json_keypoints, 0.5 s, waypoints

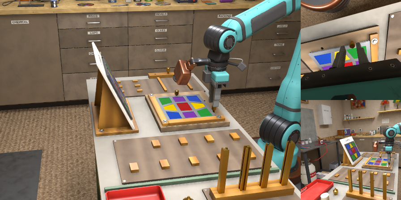R 467 36 41, 0 0 -100, 28 96 0, 29. Camera 1216 969 571, -43 -80 -41, -89 46 1
{"arm": {"points": [466.7, 37.0, 161.2, 460.2, 13.0, 41.3, 473.7, 59.9, 41.1]}}

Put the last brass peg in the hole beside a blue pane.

{"arm": {"points": [440.8, -148.7, 184.9, 434.1, -172.4, 64.9, 447.6, -125.6, 64.8]}}
